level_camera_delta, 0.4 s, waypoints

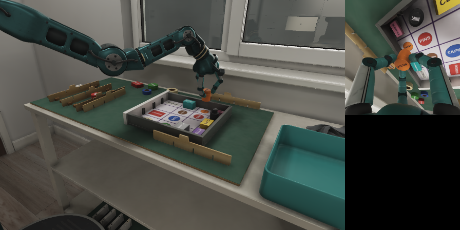R 143 296 844, 13 97 21, -99 13 4, 33, tips 0 -24 152, 22 13 153, -22 13 152. Base. Camera 407, 0 43 90, 100 -1 0

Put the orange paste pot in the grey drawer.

R500521500500500500485t500502499i496497498m504497498 B500500500
